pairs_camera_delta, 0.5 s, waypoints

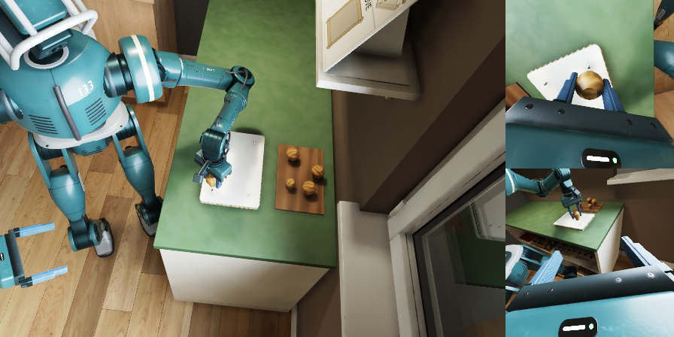R -474 190 916, 80 -17 58, 48 77 -43, 110. L -129 35 1224, -10 52 85, -76 -59 27, 44. Base. Camera 1165, 11 -51 -85

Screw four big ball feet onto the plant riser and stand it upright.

R: position x=+0 y=+0 z=+0 | L: position x=-3 y=+8 z=+8 rotation rx=+0.3 ry=-0.4 rz=+0.2 grip=-11 | base forward=+0 left=+0 turn_left=+0.0
